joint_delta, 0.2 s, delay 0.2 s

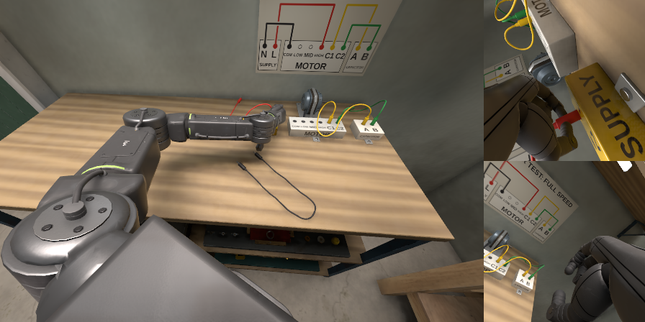R joints 139 55 -100 121 -99 66 -121, 482 -142 344, 38 10 -92, 89 24 39, 13, tips 14 21 90, 14 58 91, 5 37 62, -8 34 55, -18 33 50. L joints 68 49 -82 104 2 -62 10, 649 250 53, 63 67 -39, -73 68 0, 0, tips 14 -30 90, 15 -48 92, 6 -38 53, -9 -36 47, -19 -35 42. Torso joints 585. Base. Head 32 50. Camera 116 40 451, 54 34 -77, 53 -85 0

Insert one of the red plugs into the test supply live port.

R502500501501501501500500t500500500i500500500m500500500r500500500l500500500 L504504502506507496493501t500500500i500500501m500500500r500500500l501501500 B500500500
